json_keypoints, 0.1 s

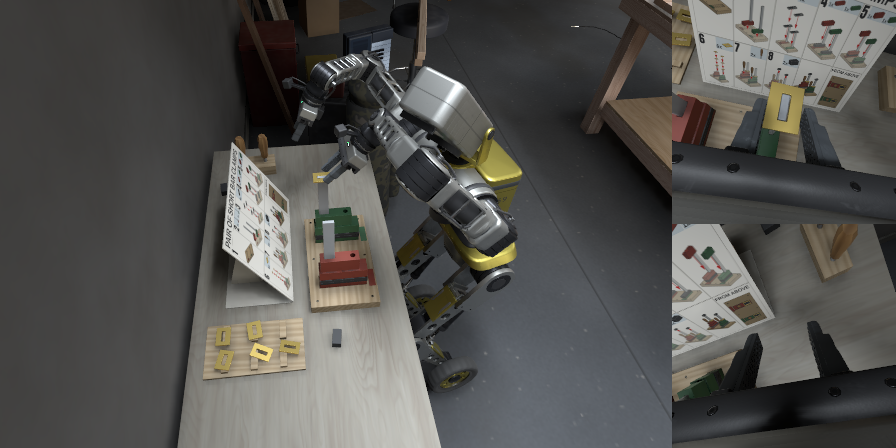R 385 -358 266, 40 -15 -91, -34 -94 0, 49. L 361 -109 291, 68 -14 -72, -19 -98 0, 37. Base. Camera 615 790 1102, -20 -65 -74, -95 30 -1
{"right": {"points": [337.7, -340.7, 374.3, 397.1, -326.1, 265.4, 373.5, -390.7, 265.6]}, "left": {"points": [279.2, -92.3, 377.0, 355.5, -136.6, 290.8, 366.4, -80.7, 290.6]}, "base": [0.0, 0.0, 0.000]}

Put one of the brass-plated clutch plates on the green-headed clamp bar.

{"left": {"points": [279.2, -92.2, 369.0, 359.0, -118.4, 282.7, 362.9, -98.8, 282.7]}, "base": [-0.1, 0.0, 0.000]}
